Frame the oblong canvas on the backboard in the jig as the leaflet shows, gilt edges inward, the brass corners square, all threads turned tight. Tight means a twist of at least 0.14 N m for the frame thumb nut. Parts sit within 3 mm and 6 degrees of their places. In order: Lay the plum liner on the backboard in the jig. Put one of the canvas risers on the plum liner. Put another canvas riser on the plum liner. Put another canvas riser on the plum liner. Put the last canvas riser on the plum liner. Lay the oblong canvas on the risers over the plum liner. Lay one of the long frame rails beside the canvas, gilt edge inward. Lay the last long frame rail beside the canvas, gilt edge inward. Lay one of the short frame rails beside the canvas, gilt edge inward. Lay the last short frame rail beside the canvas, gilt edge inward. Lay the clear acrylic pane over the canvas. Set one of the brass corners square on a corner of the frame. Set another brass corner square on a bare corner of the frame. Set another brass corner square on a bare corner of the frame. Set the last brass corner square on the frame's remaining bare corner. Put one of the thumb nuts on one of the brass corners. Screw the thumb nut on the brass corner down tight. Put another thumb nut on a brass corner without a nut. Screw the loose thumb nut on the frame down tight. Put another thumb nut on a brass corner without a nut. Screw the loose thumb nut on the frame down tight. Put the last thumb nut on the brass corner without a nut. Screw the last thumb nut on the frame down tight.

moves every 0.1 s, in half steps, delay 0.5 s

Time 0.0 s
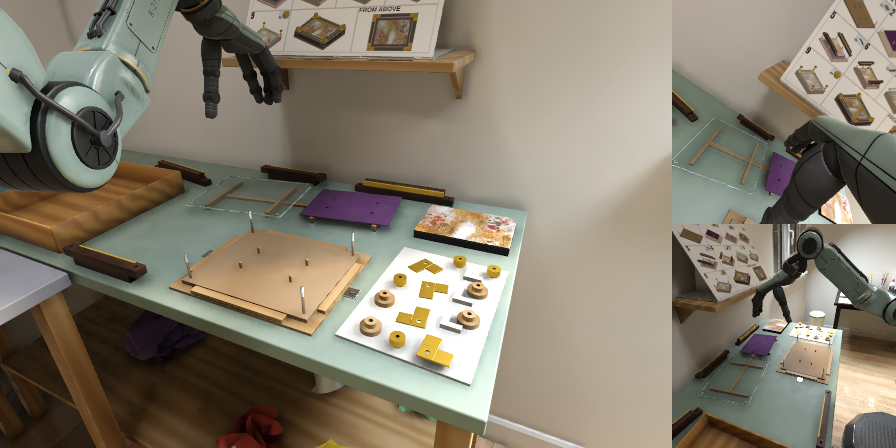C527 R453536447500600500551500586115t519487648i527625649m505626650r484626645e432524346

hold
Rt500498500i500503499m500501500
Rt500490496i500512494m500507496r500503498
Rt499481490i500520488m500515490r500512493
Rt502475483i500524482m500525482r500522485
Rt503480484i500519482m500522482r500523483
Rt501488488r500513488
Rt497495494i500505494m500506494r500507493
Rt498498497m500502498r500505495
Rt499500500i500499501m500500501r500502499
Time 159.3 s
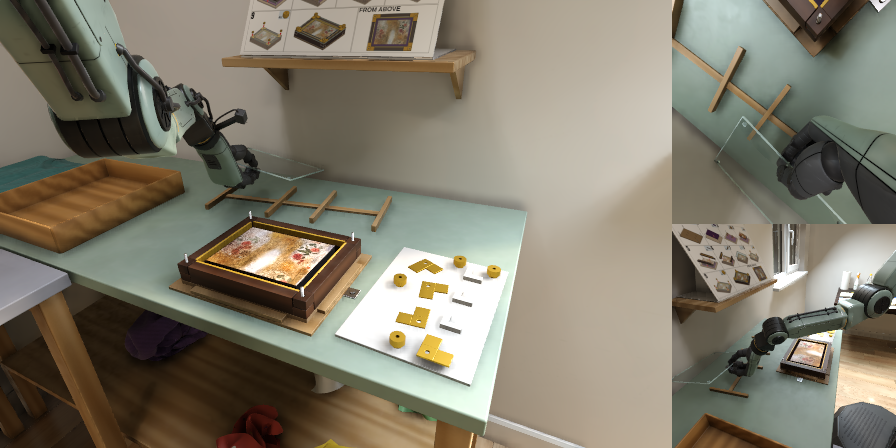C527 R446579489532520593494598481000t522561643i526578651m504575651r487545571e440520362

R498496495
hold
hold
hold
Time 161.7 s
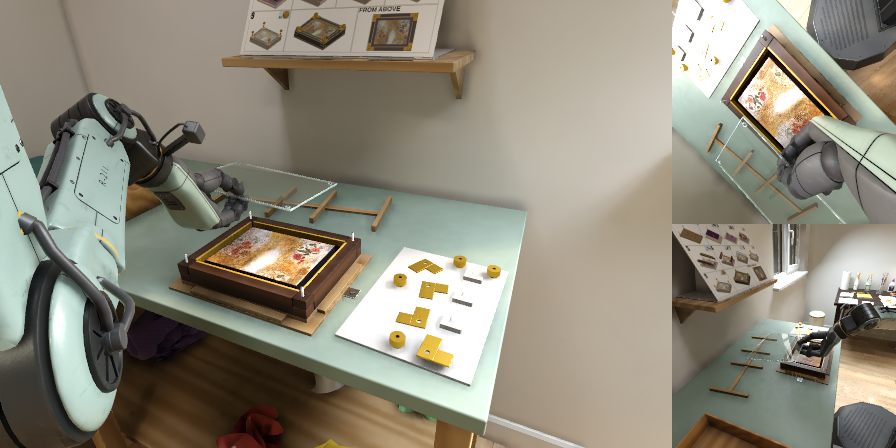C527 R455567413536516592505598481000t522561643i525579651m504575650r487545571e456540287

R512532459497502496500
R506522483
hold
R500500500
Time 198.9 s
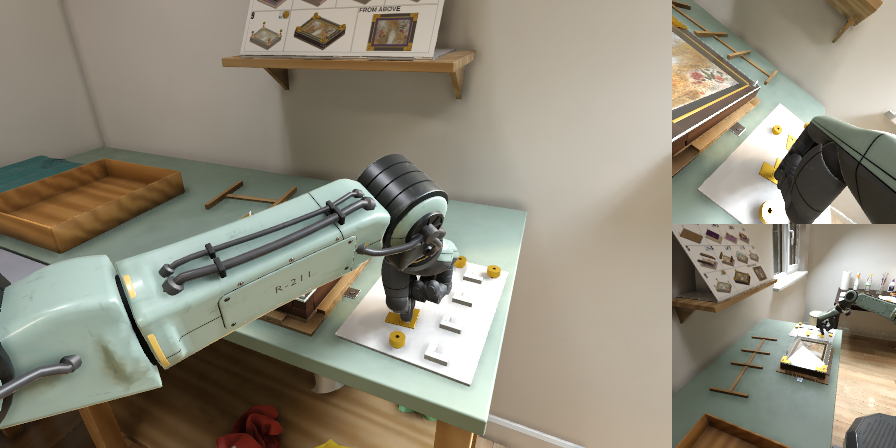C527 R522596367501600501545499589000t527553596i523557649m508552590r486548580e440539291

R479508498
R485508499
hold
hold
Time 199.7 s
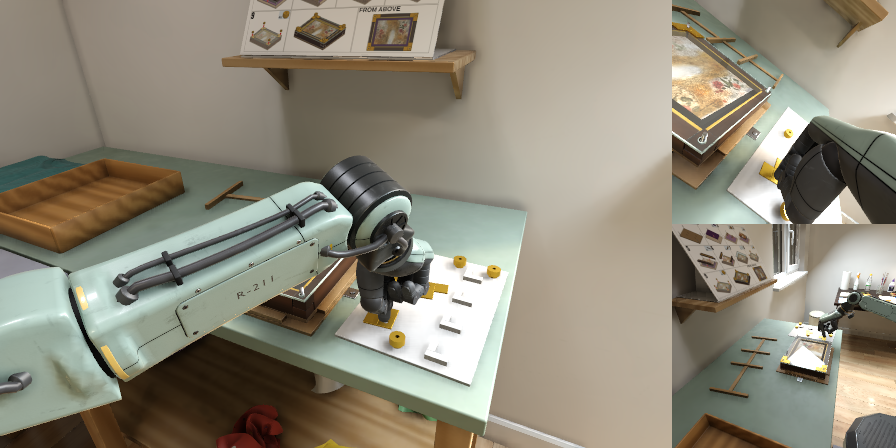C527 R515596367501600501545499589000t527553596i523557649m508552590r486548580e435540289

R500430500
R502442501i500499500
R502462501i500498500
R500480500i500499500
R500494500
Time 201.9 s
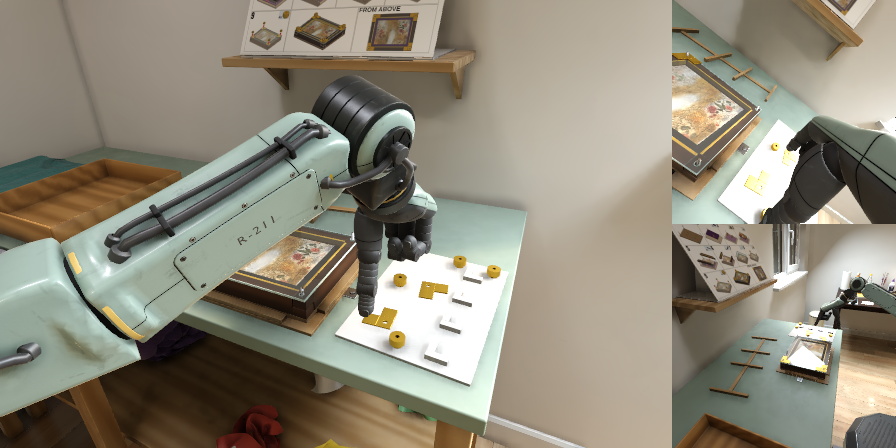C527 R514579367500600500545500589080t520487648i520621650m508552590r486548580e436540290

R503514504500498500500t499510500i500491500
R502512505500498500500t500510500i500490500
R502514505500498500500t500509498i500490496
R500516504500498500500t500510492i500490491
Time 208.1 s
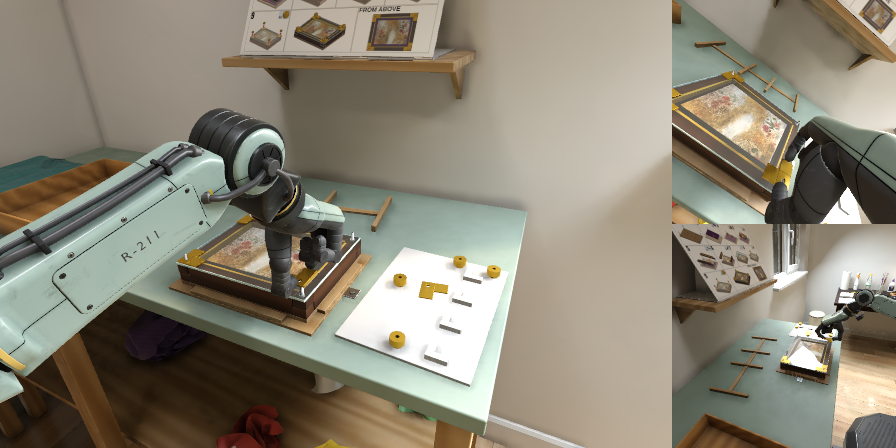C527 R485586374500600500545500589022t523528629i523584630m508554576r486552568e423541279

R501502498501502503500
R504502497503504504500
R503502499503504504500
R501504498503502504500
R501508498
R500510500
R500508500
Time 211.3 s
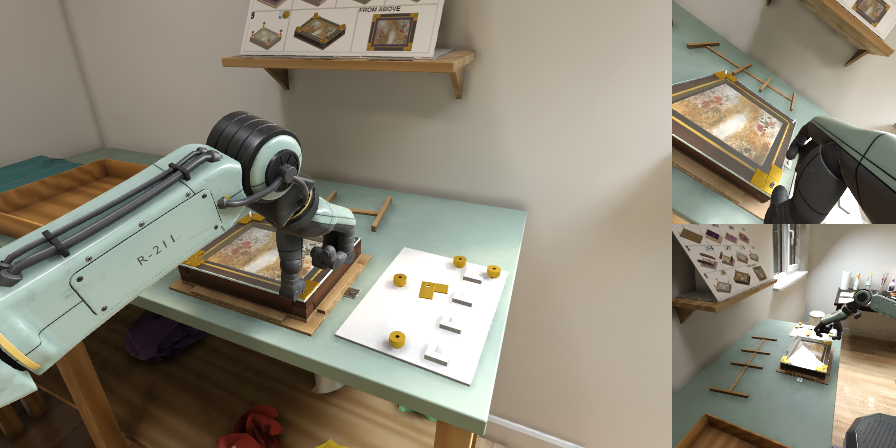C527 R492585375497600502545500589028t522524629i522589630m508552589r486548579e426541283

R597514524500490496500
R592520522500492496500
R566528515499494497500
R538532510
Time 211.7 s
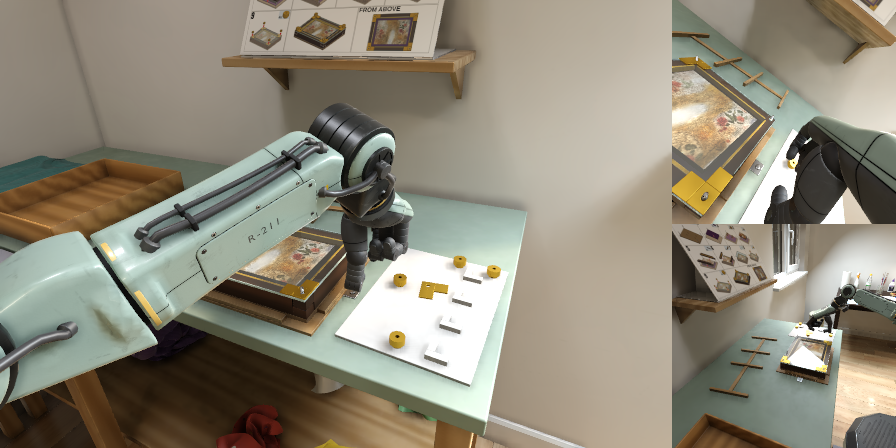C527 R515587380498600500538501592028t522524629i522589630m508552589r486548580e443538296

R514520503502500496500
hold
R496502500
hold
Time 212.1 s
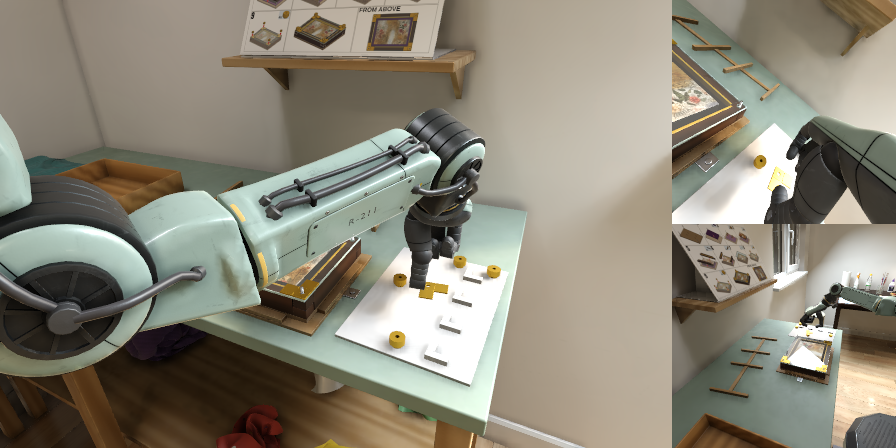C527 R534592385499600499532501595028t522524629i522589630m508552589r486548580e459532306

hold
hold
hold
R500518500
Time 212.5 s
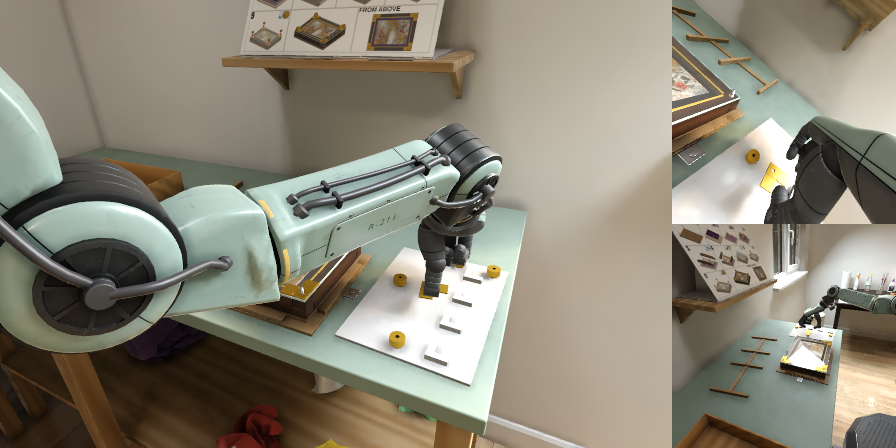C527 R536595385500600500532500595028t522524629i522589630m508552589r486548580e461531306

R500536500
R500536500
R500528500
R498516499
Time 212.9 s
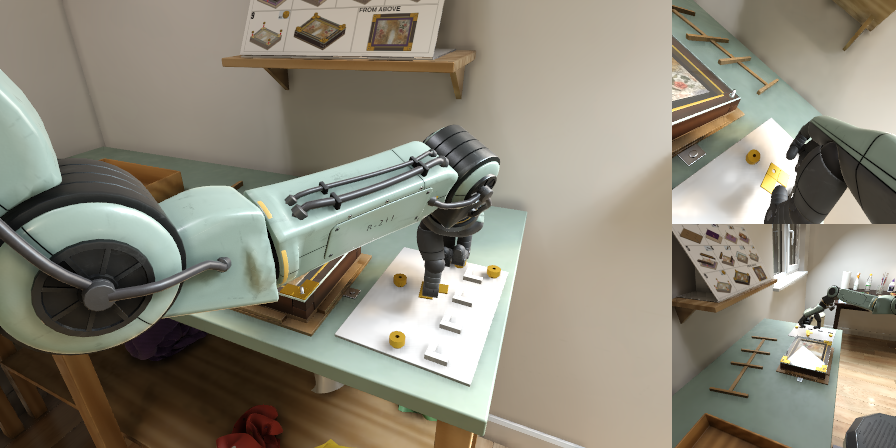C527 R536595385500600500532500595028t522524629i522589630m508552589r486548580e460532306

hold
hold
Ri500500501
Rt501501500
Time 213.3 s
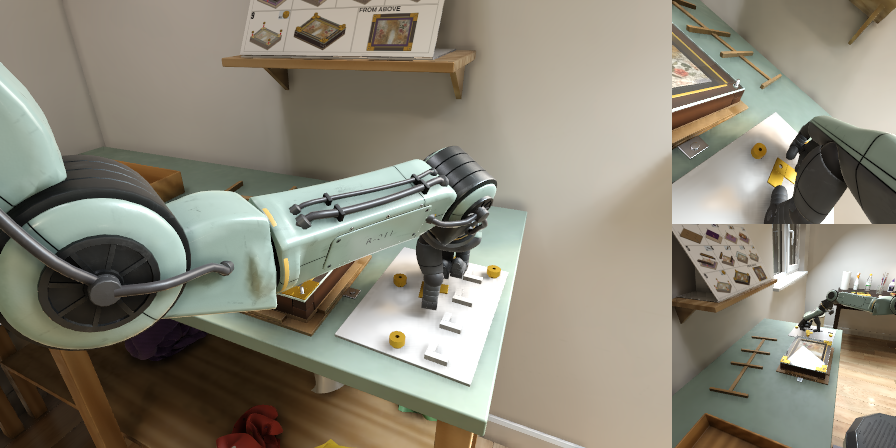C527 R536602386500600500532500595027t522524629i522588630m508552589r486548580e461531307

hold
Rt501502500i500499501
Rt500505500i500496501
Rt500505500
Ri501495501
Rt500502500i501495501
Rt500500499i500497499m500500499r500500499
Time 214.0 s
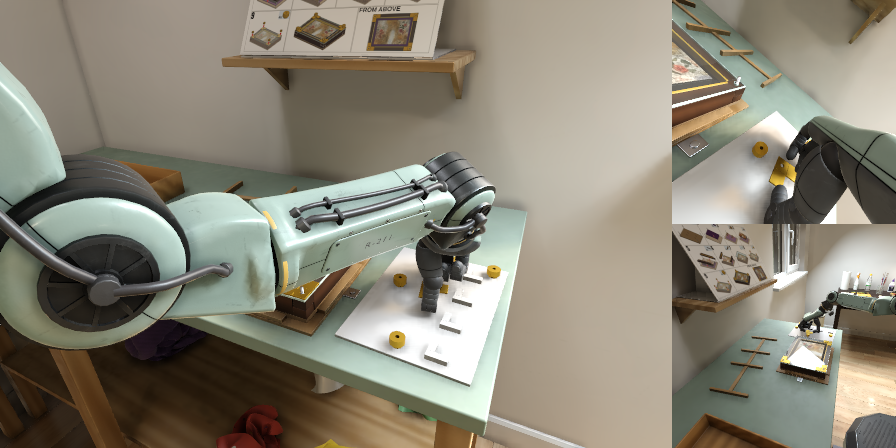C527 R536602386500600501532499595026t522525629i522588630m508552589r486548580e461531307

Rt500504498i500495498m500500496r500500497
Rt500508497i501493497r500500496
R498502499m500500496r500500496
R498486499t500509498i501491498m500500496r500500497
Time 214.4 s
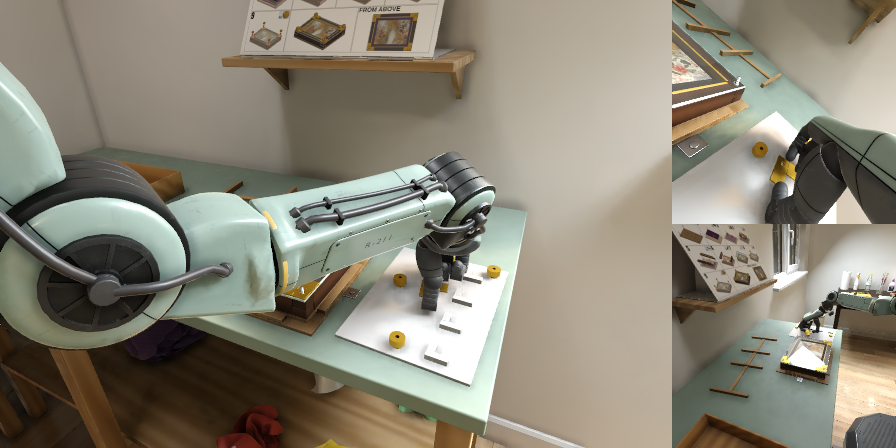C527 R536602386500600501532499595021t523528629i522585630m508552589r486548580e461531307

R495466502499504502500t501509497m500500496r500500497
R484458510500522500500t501510497m500500496r500501497
R472462520498538499500
R466470523498546499500m500500496r500501497
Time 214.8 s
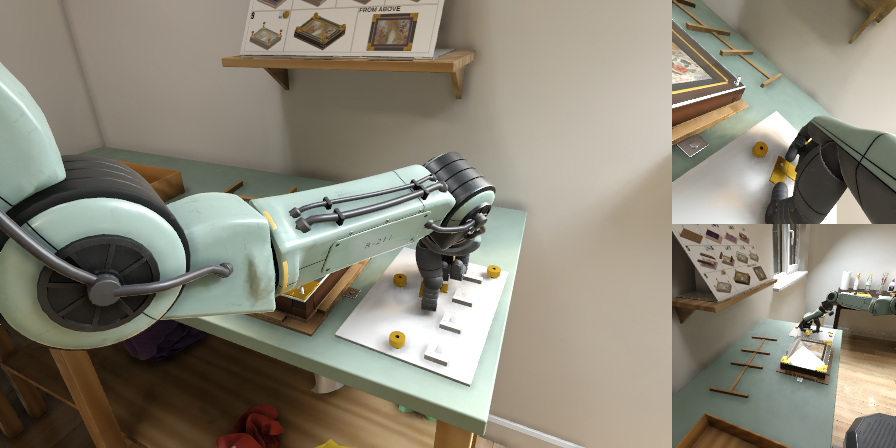C527 R536602386500600501532499595021t522528629i523584630m508552586r486548576e461531307

R465476525500546500500
R466482523500546500500i502491496m500501497r500501497
R468482524500548500500
R468480524500548500500
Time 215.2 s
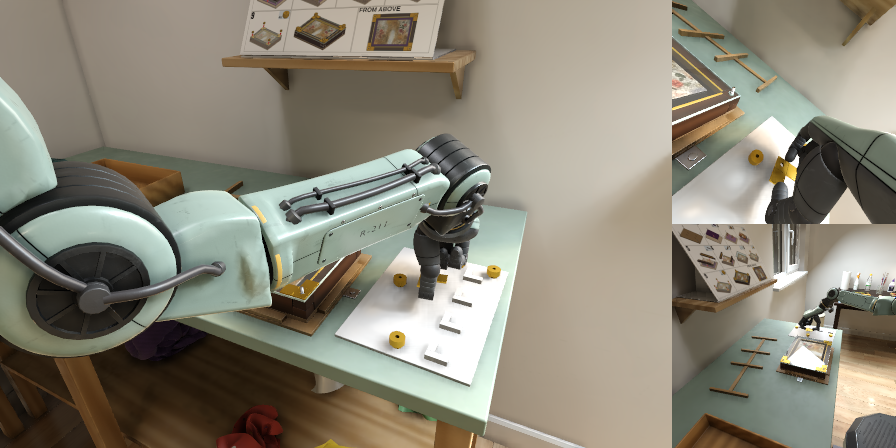C527 R533595387500600500542500591021t523528629i522584631m508552581r486549572e455534306

R465480525500548500500m500501499r500502499
R465480525500548500500
R464478527500550500500
R463478529500554500500
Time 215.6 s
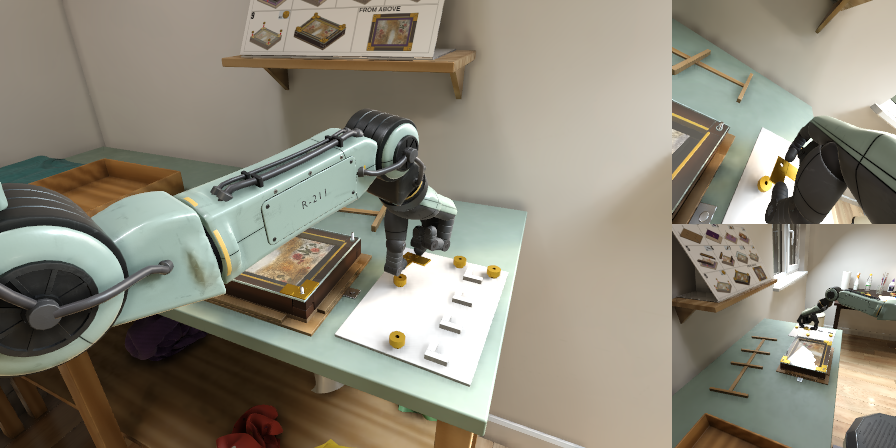C527 R526590392500600500572500570021t523528629i523584631m508553577r486550569e447535306

R461478528497554501500
R461478528497554501500
R461480528499554502500
R461486528499554502500
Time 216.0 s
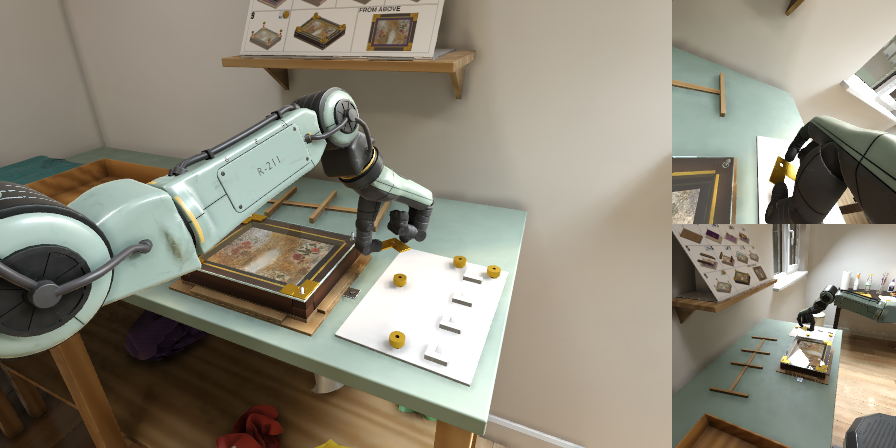C527 R518586398500600500592500538022t523528629i523584631m508554576r486552568e444535311

R461496528499554502500
R465510525497548501500
R476528517497532501500
R487536507499518502500
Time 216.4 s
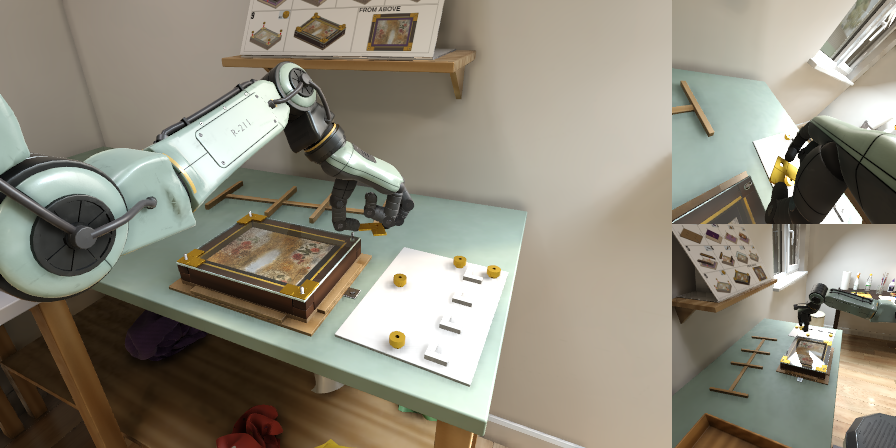C527 R511581403501600500600499502022t523528629i523584631m508554576r486552568e443532320

R497524501
R500506500
hold
R498498499499500502500
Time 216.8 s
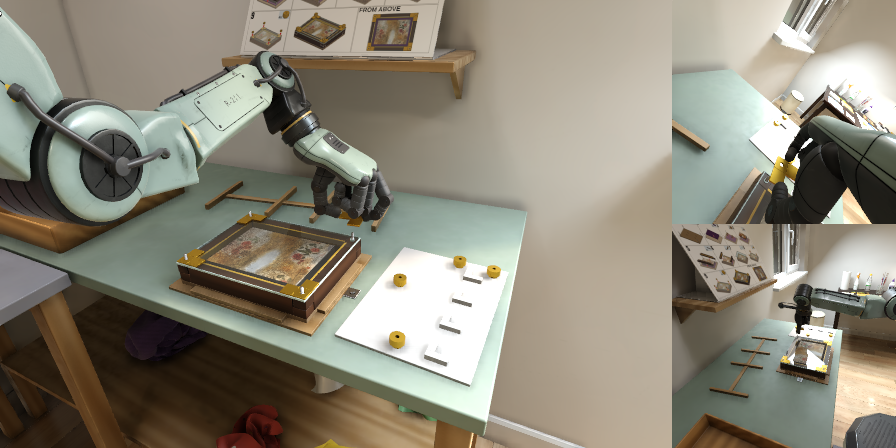C527 R503580409501600501593499463022t523528629i523584631m508554576r486552568e444524335

R500500500
hold
hold
hold
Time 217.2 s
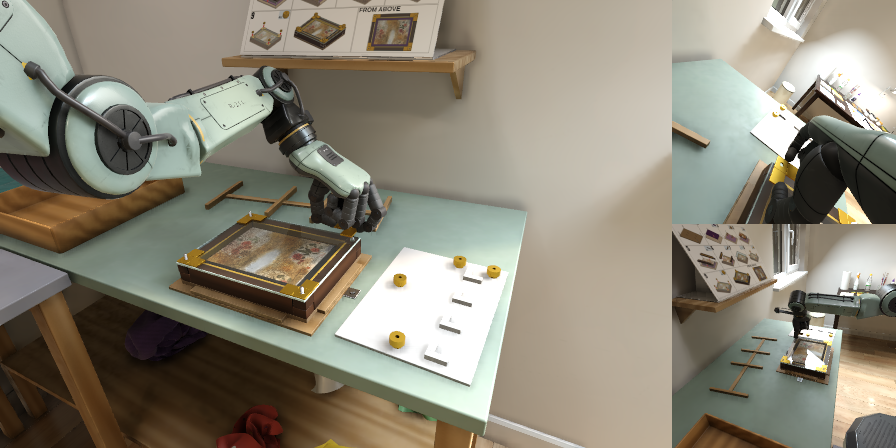C527 R501586410501600500590499455022t523528629i523584631m508554576r486552568e444522338

R498500499503502499500
R498504499504504497500
R498506499504504497500
R500508500
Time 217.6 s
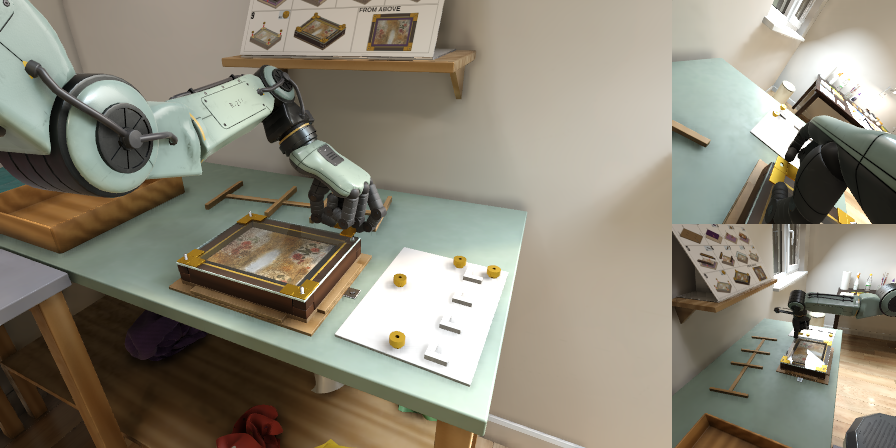C527 R501586410500600500590500455022t523528629i523584631m508554576r486552568e444522339

R500508500
R500508500
R500508500
R500510500
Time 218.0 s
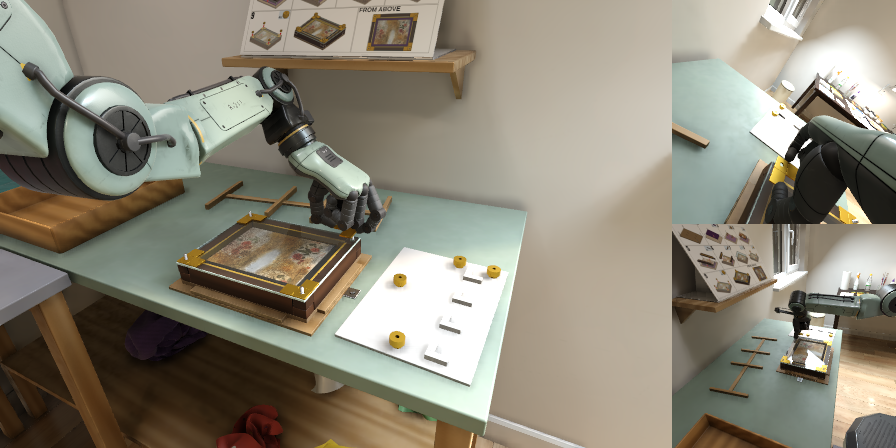C527 R501586410501600502588500453022t523528629i523584631m508554576r486552568e444522338

R500510500
R500508500
R500506500
hold
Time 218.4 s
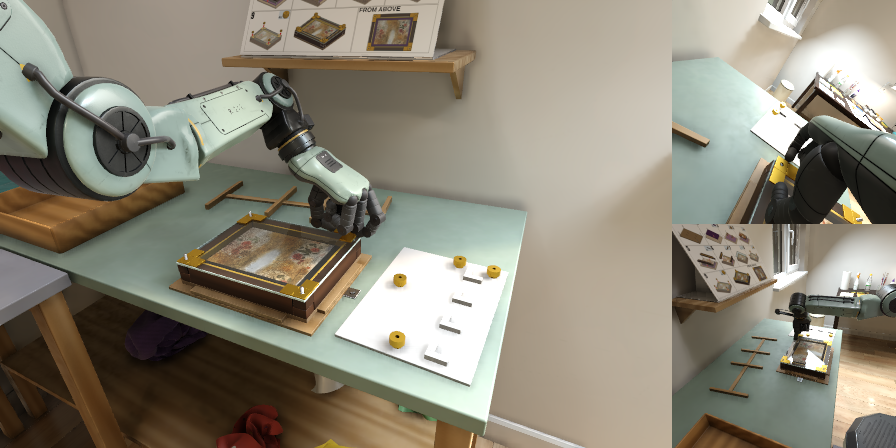C527 R501588410501600502588500453022t523528629i523584631m508554576r486552568e444522338

hold
Rt502509497
Rt501504499i500496499
Rt499500500i500500501
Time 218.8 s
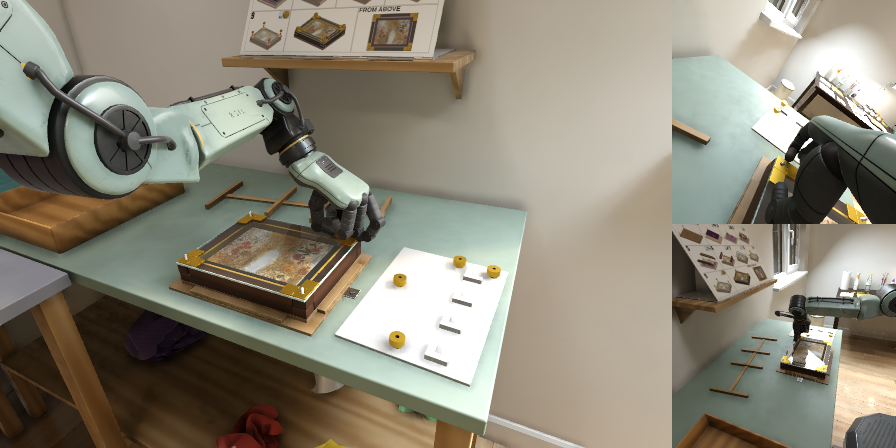C527 R501590410501600502588500453022t523528629i523584631m508554576r486552568e444522338

Rt499499500i500501500
hold
Rt500498500i500502499m500500501r500500501
Rt499497500i499504500m500499506r500498505
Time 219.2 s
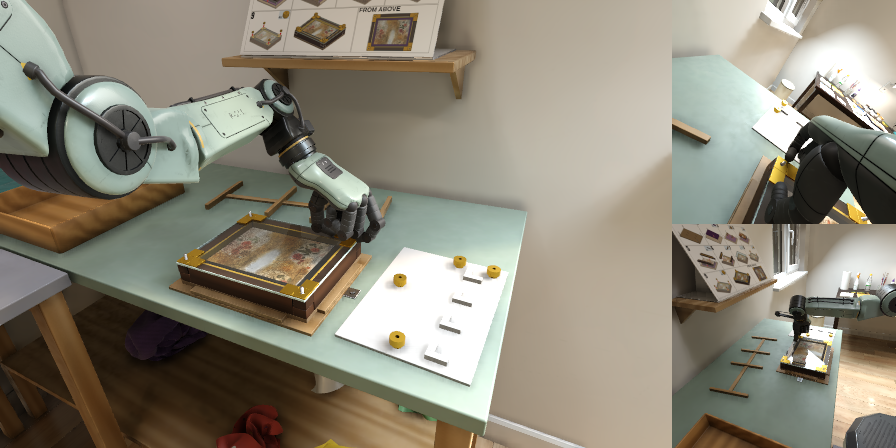C527 R501590410501600502588500453022t524528629i523584631m508554576r486552568e444522338

Rm500499507r500499506
Rm500500507r500499506
Rm500500507r500499506
Rm500499506r500498505
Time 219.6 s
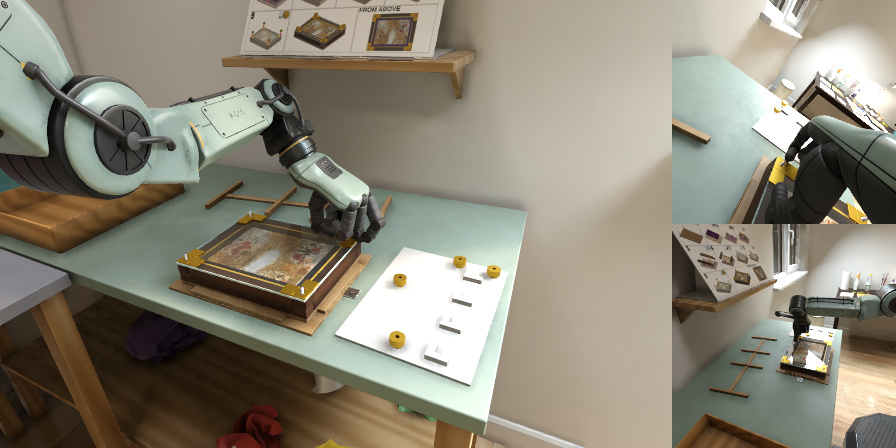C527 R501590410501600502588500453023t523527629i523585631m508554576r486552568e444522338

R500486500m500499504r500498504
R501466498
R515454488499500502500m500500501
R535454471497500501500
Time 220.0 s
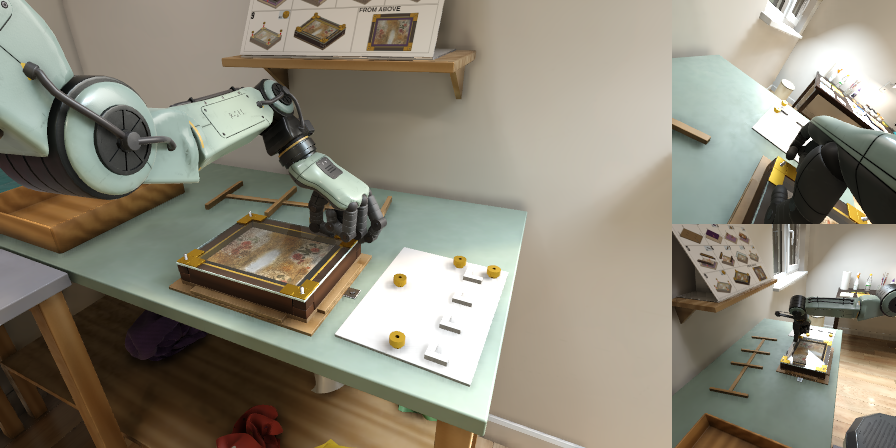C527 R501590410501600502588500453027t522524629i522588631m508553585r486550576e444522338

R542466465497500501500
R536482469497498501500
R523492480
hold
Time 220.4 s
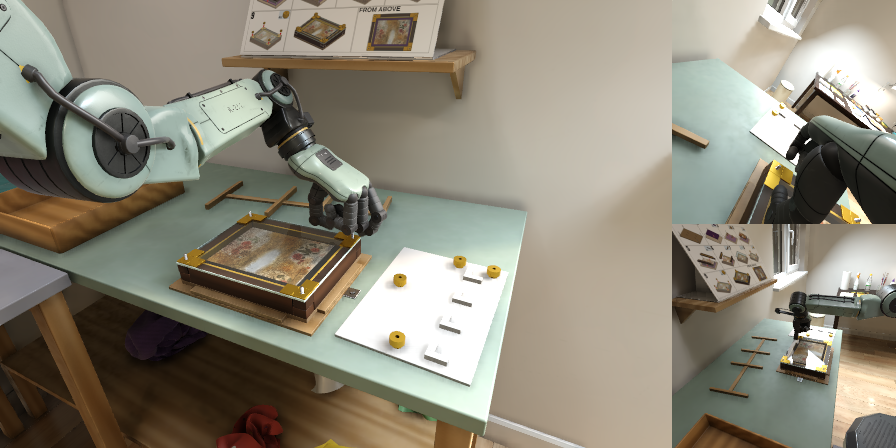C527 R501586409501600502588500453027t522524629i522588631m508552589r486548579e444522338

R502500501
hold
R500500500
Rt500499502i500502503m500500502
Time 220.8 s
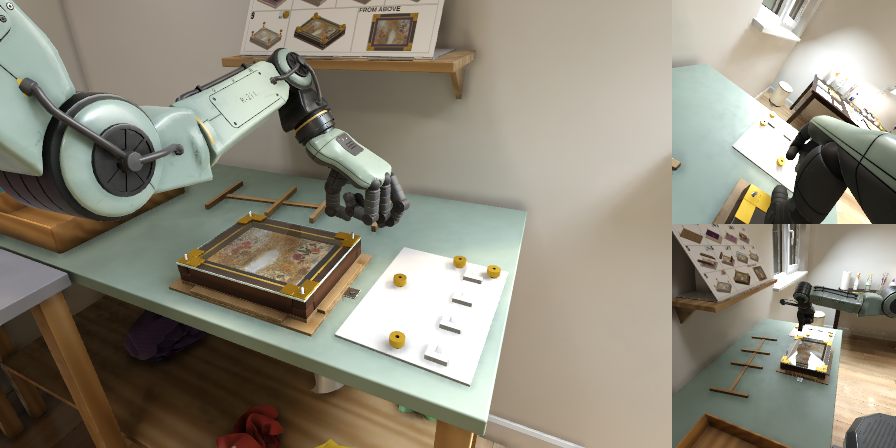C527 R509579402500600501589500454027t522524629i522588631m508552589r486548580e446524334

Rt501493510i500510512m499502516
Rt500480518i503524518m498515540
R500500500499500502500t499469516i504530514m499551554
Rt499472507i508523505m501567540
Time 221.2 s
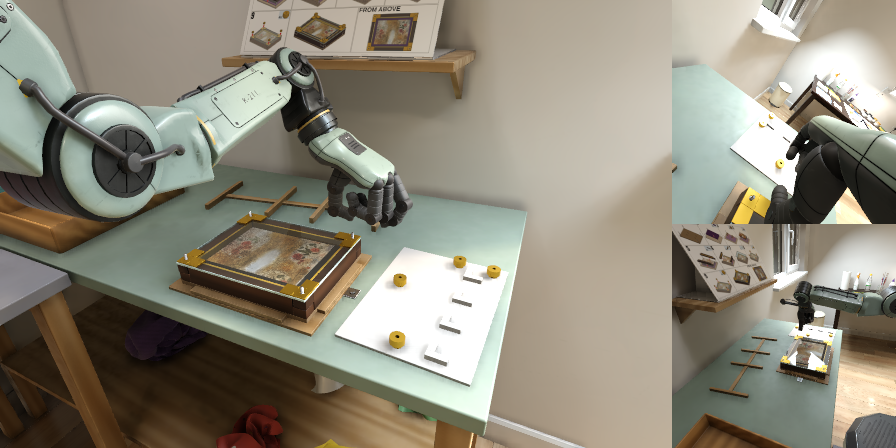C527 R510579402501600500589500454027t522524629i522588631m508552589r486548580e447524333

Rt498484499m502553516
Ri504503499m502527501
hold
Rt499499500
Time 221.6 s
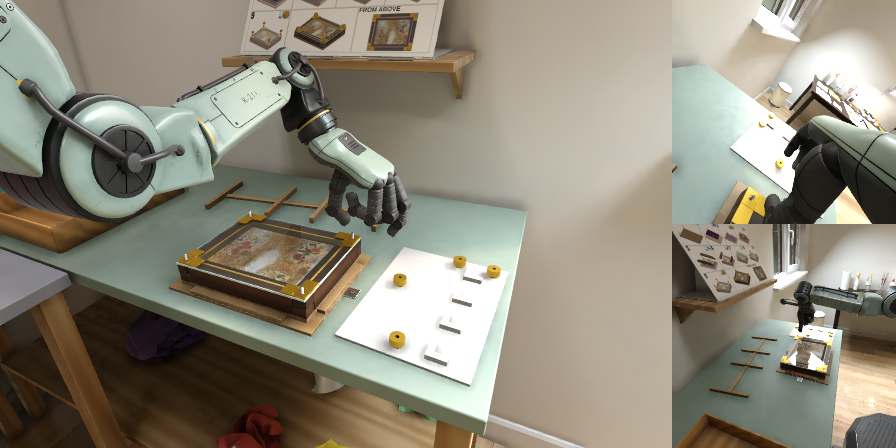C527 R510579402500600500589500454070t522503648i524615650m506570634r486548580e447524333

hold
hold
Rt500503501i500499501m500499500
R504502496t500509501i500493501m500495500
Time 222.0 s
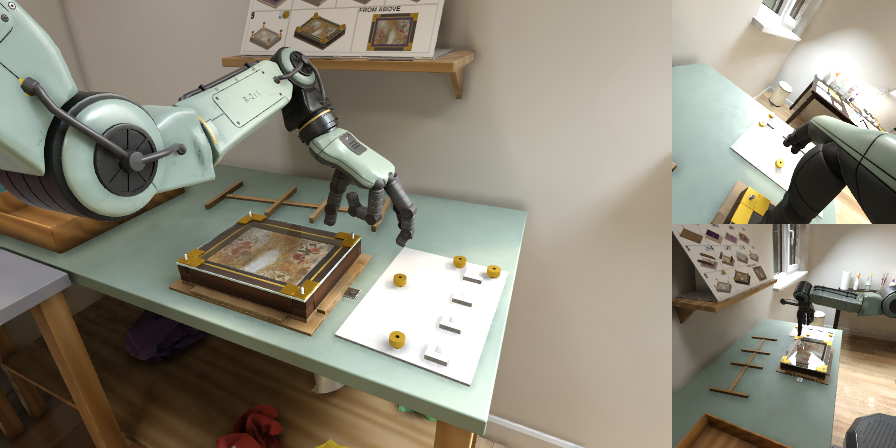C527 R510579402500600500589500454115t520488647i530625649m508624650r486548580e447524333

R509502491t500511501i500489501m500492500
R512504490t500512500i500490500m500490500
R512504490t500510500i500494498m500490500
R512504490t500510500i500494499m500490500
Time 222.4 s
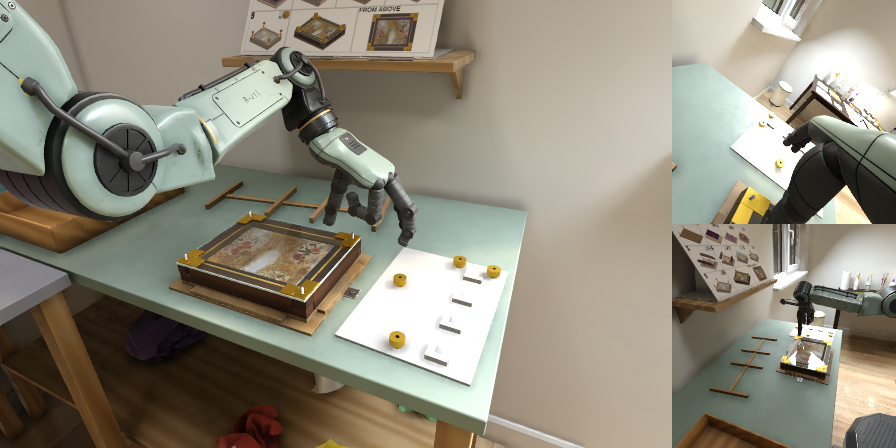C527 R510579402500600500589500454115t519487647i531626649m508626650r486548580e447524333

R512504490t500511500i500492500m500490500
R510504489t500511500i500491500m500489500
R510502489t500511500i500490500m500489500
R512504490t500510500i500490500m500489500
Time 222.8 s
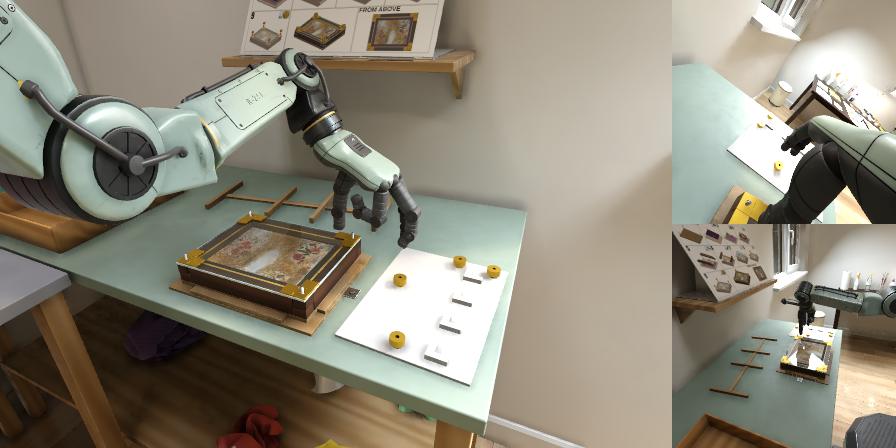C527 R512580400500600500589500454091t519503649i530612650m508614649r486548580e448525332

R514506489t500509500i501489500m500489500
R514508489501498498500t500508500i500489500m500489500
R514508489t500508500i500489500m500489500
R515508488500500500500t500509500i500489500m500490500
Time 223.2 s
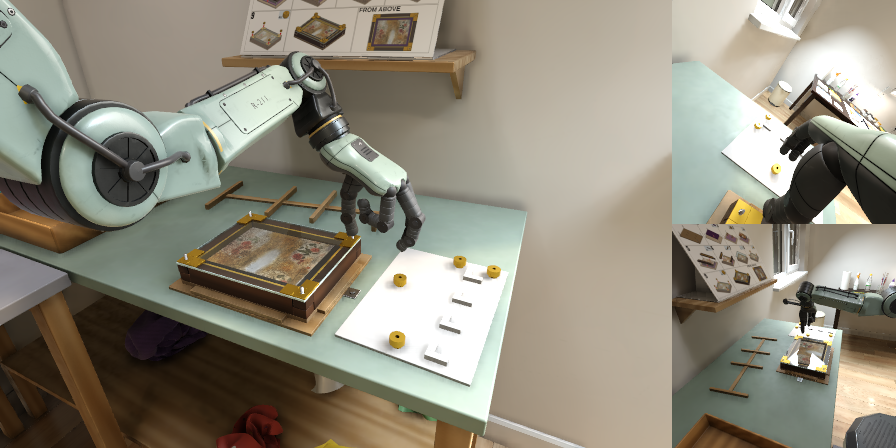C527 R515580398500600500589500454065t519516649i530601650m508600650r486548580e448525331

R515508488t500501500i500499500m500499500
R513508487t501506498i500496499m500497499r500500498
R513508487t500501500i500497500m500498500r500500501
R513508488i500499500m500500501r500500501
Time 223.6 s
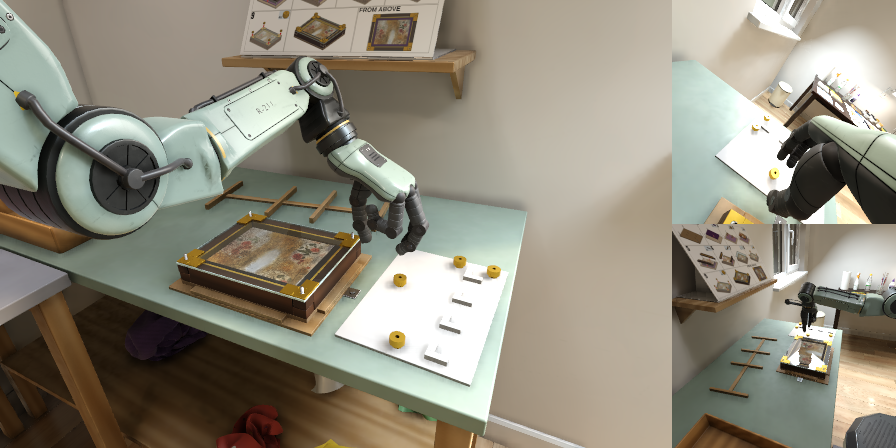C527 R518582396500600500589500455040t519527649i530587650m508586650r486548580e449526329

R511508492500498500500t500505499i500498499m500498499r500500499
R507508495t500501500i500499500m500499500r500501500
R504510497t500503500i500498500m500498500r500500499
R501510498t500498501i500501501m500501501r500500501
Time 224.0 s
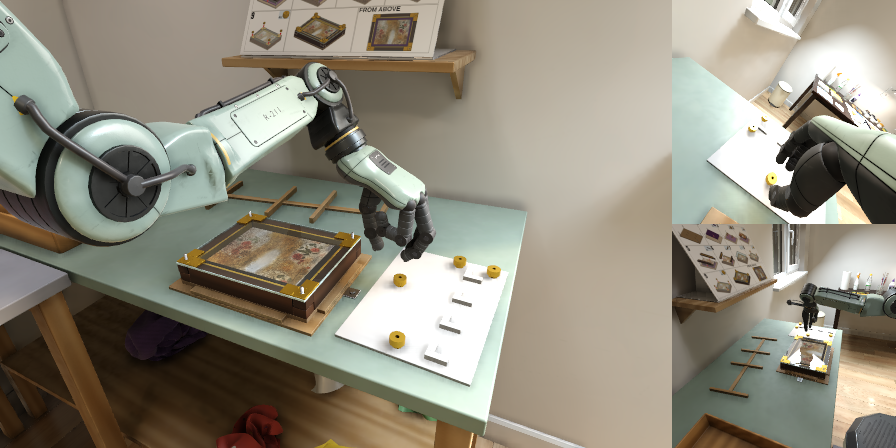C527 R521584393500600500589500455028t520533648i531580650m508581649r486548579e450527327

R501508498t500501500i500499500m500499500
R503508499t500498500i500500501
R504510497i500499500m500499500
R504508497
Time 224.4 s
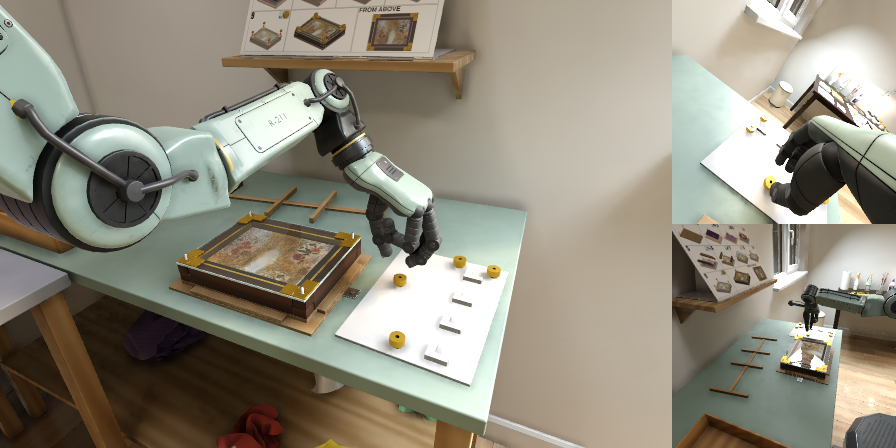C527 R523586391500600500590500456026t520534648i531579650m508580649r486549579e451527327

R501508498i500500499
Ri500501500
R500502500
hold
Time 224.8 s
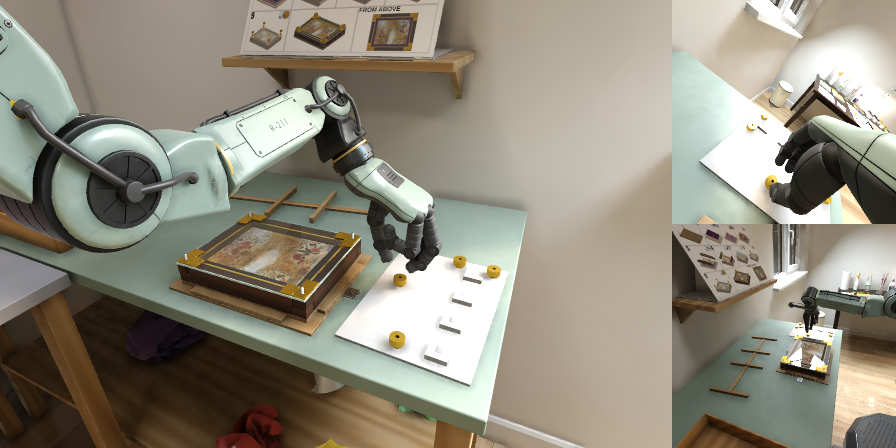C527 R523588391500600500590500456026t519534648i531579650m508579650r486548580e451527326

hold
hold
hold
hold
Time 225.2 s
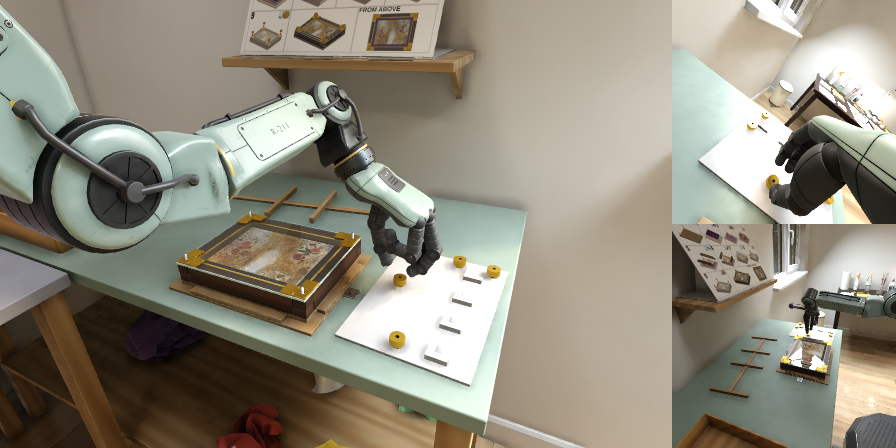C527 R523589391500600500590500456027t519533648i531579650m508579650r486548580e451527326

R498516499
R499534497
R499536497
R500526500
R500514500
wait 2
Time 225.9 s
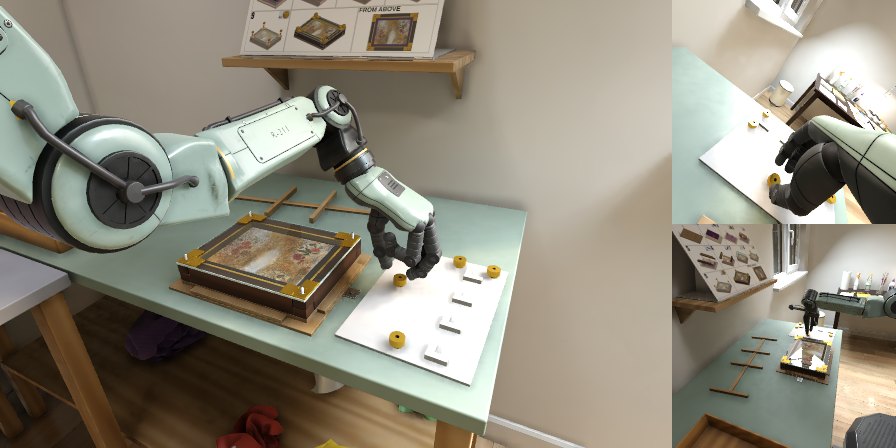C527 R523592391500600500590500456027t519533648i531579650m508579650r486548580e451527326

Rt500501500i500498500m500499500
Rt500504500i500495500m500495500
Ri500495500
Rt500504500i500494500m500495500
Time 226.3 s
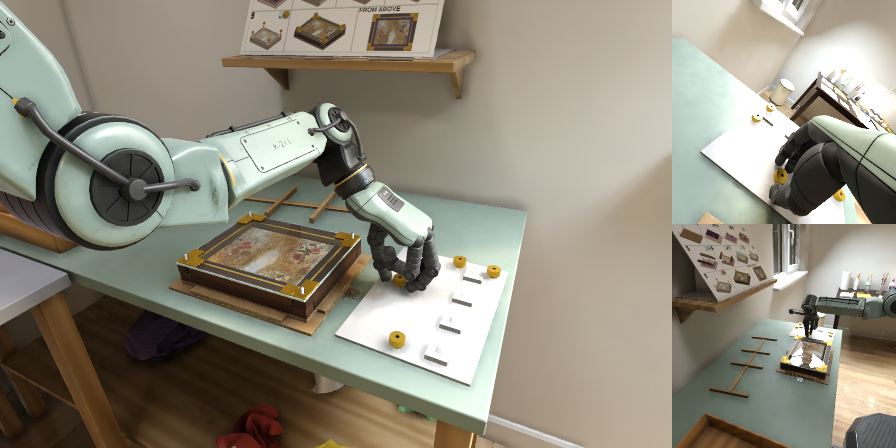C527 R523597391500600500590500456027t520533648i531579650m508579650r486548580e451527327

Rt500504500i500494500m500495500
Rt500504500i500494500m500495500
Rt500501500i500494500m500495500
Rt500502499i500498499m500499499
Rt500506498i499497498m500499498r500500498
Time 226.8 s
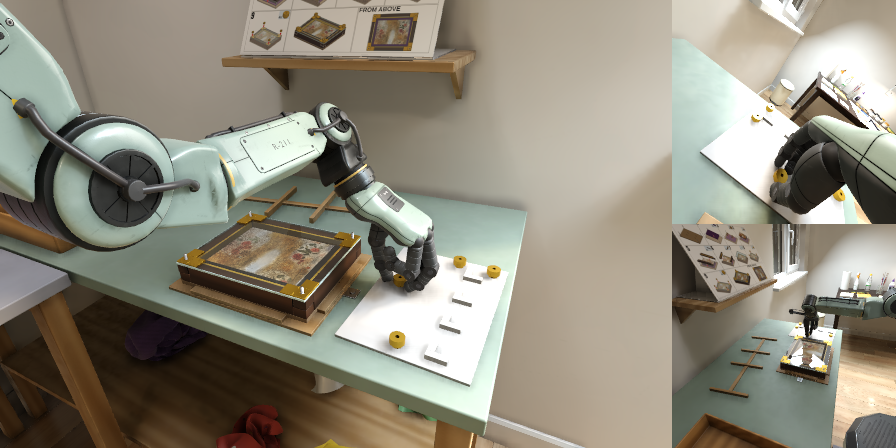C527 R523597391500600500590500456019t520536648i531575650m508574650r486548580e451527327

Rt501511497i499497498m500498498r500500496
R500498500i499496498m500496498
R500484500m500496499r500500496
R498468504i499495499r500500497
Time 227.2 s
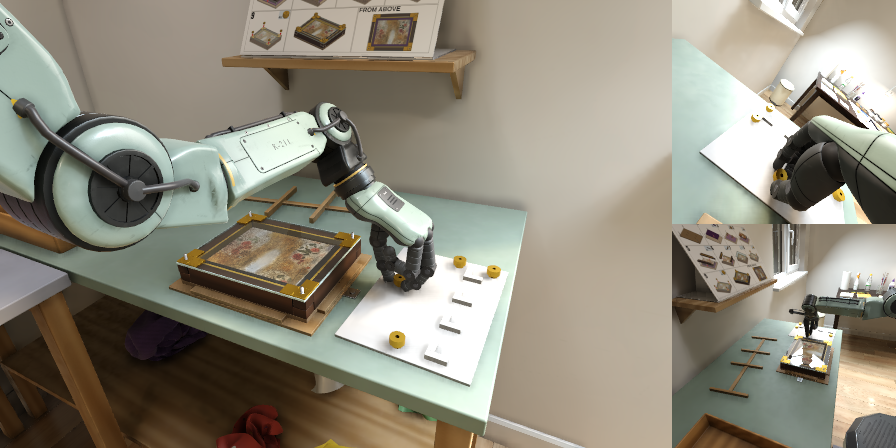C527 R523596390500600500590500455013t520537649i531570651m508570650r486548580e451527327

R483456516r500500497
R466452532r500501497
R453454546
R447458552i499495498r500501497
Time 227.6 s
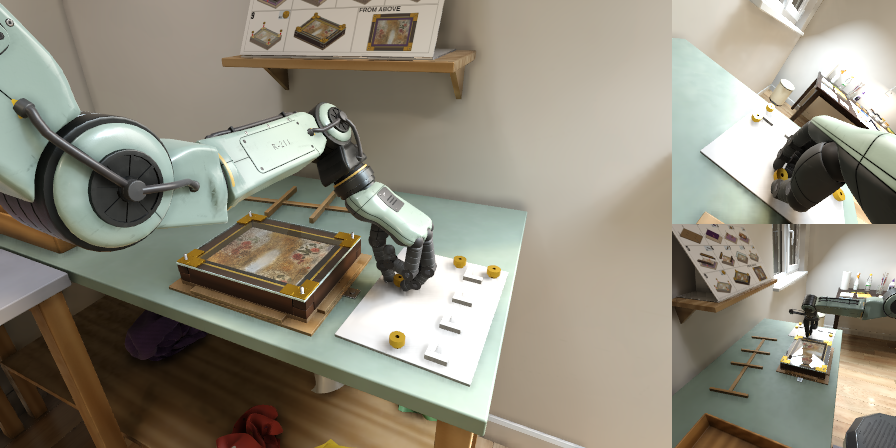C527 R523596390500600500590500456012t520539648i531570650m508570649r487548576e451527326

R444464554
R444468553r500501497
R456488538
R475504523
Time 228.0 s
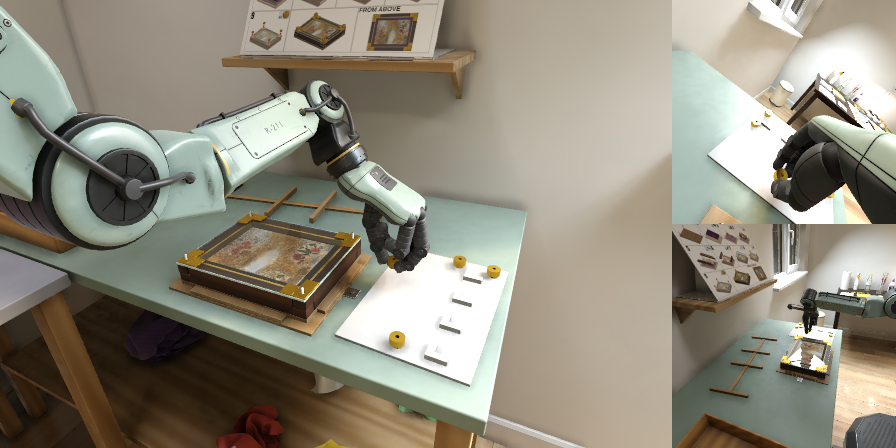C527 R518586396500600501590500456012t520539648i531570650m508570650r486549572e449526329

R488508510
R498502504
hold
hold
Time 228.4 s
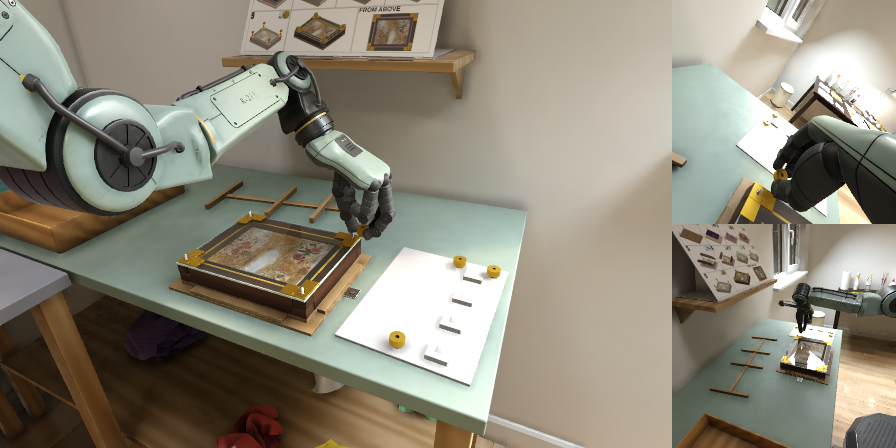C527 R506579407501600500590500456012t520539648i531570650m508570650r486550568e446522337

hold
hold
hold
R499500502
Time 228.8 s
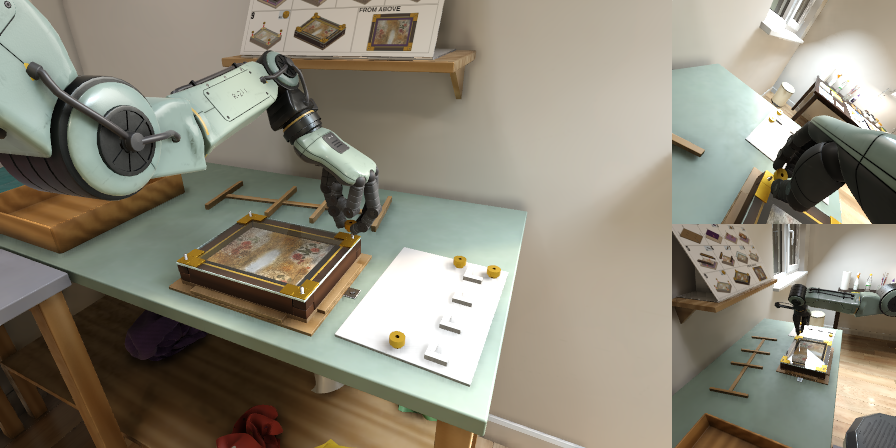C527 R504580409500600500590500455012t520539648i531570650m508570650r486551568e445522338

R502500505
R503502508
R503502508
R502504505
R501506503
R500508500
